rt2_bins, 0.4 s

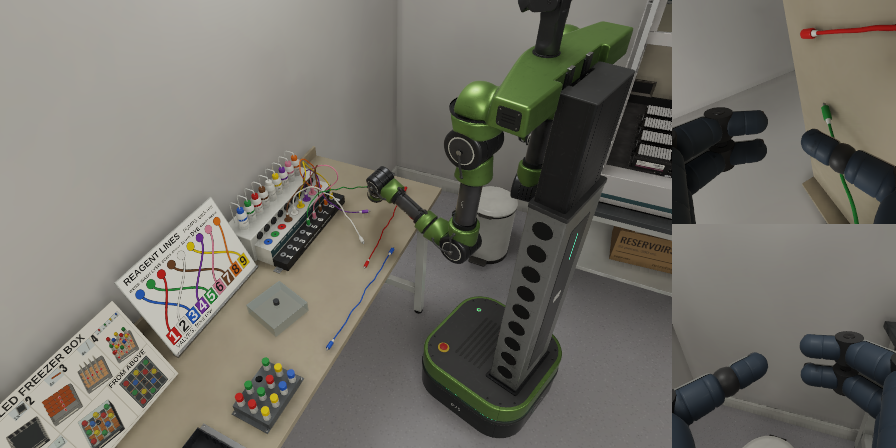R 329 -638 930, 53 -84 -6, -84 -54 8, 22, tips 0 -20 130, 12 19 131, -12 19 131. L 521 74 919, 42 -81 -41, 16 51 -84, 23, tips 0 21 129, 12 -20 131, -12 -19 130. Base. Camera -507 1256 2121, 56 -49 -67, -71 -70 -7

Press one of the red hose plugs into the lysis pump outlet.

0 128 128 128 128 128 128 210 128 128 128 128 128 128 128 128 128 124 94 120 197 115 57 209 128 128 128 128 128 128 128 128 128 128 128 128
